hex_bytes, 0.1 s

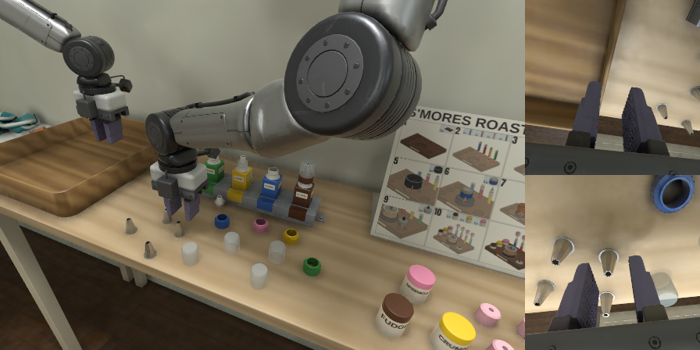R -143 361 457, 0 100 0, 94 0 -34, 32. L -346 272 609, 0 100 0, 94 0 -33, 24. Base. Camera 422, 3 51 86, 100 -6 0

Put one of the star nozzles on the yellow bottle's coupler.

7C67E68227FD8017F1A86800800800800800800BF9800800800
